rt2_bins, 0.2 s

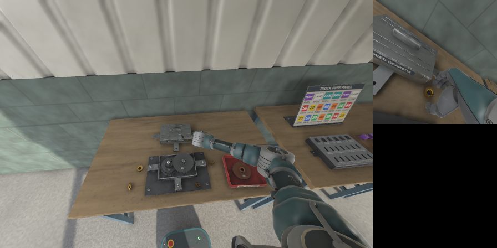R 609 -147 855, 3 -1 -100, 97 -23 4, 48, tips 15 15 124, 21 78 125, 4 78 125, -12 79 122, -27 81 109. Base. Head -8 47. Camera 133 -15 1569, 67 -9 -73, -14 -99 0

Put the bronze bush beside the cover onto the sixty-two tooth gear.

0 131 130 127 128 128 114 127 128 128 128 128 128 128 128 128 128 128 128 128 128 128 128 128 128 128 128 128
